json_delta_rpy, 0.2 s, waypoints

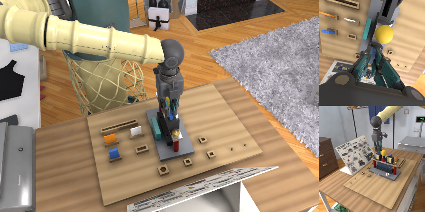R 739 -33 228, 0 -1 -100, 31 95 -1, 11. Base. Camera 1250 -379 894, -59 35 -73, 55 83 -4

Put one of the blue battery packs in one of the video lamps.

{"arm": {"position": {"x": 0.2, "y": -0.6, "z": -5.5}, "grip": 0.00}}
